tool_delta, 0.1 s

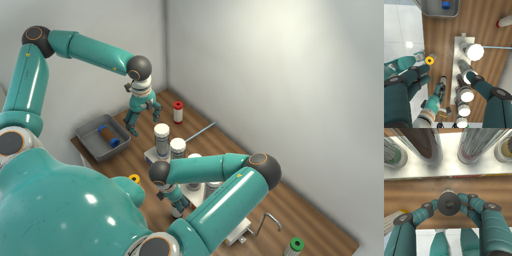R -16 1022 596, 19 97 18, 67 1 -74, 32, tips 0 -24 144, 12 25 146, -12 25 146. L -127 816 763, 0 100 1, 76 -1 65, 69, tips 0 44 146, 12 -42 146, -12 -42 146. Base. Camera 1128, 3 73 68, 100 -4 0

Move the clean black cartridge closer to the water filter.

R499500501500500500485t500529487i500476491m500475491 L500500500500500501502t500502500i500498501m500498501 B500500500
